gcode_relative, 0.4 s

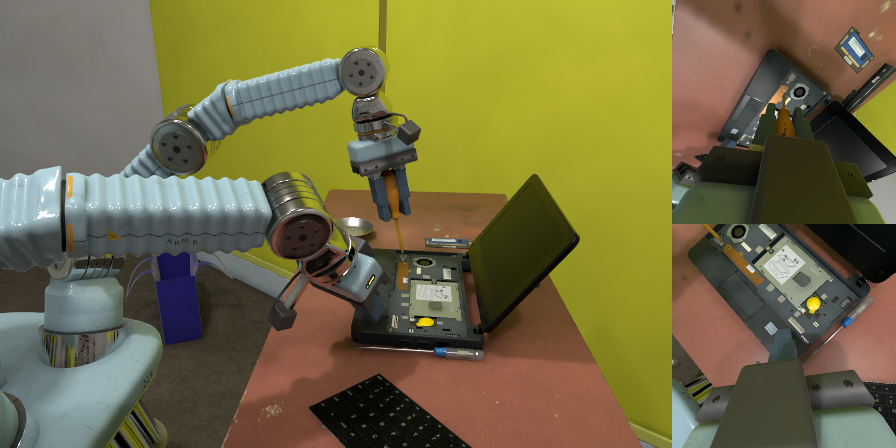R 637 -53 40, 36 50 -79, 81 -58 0, 0. L 659 137 114, 22 -3 -97, 89 41 19, 25. Camera 666 -682 415, -11 92 -37, 99 12 -1

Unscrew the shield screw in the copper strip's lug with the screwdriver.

T1 G91 G1 X0.0 Y0.0 Z0.0 A0.0 B0.0 C0.0 S0.2
T2 G91 G1 X0.9 Y-4.2 Z3.2 A10.8 B3.3 C-49.6 S0.0
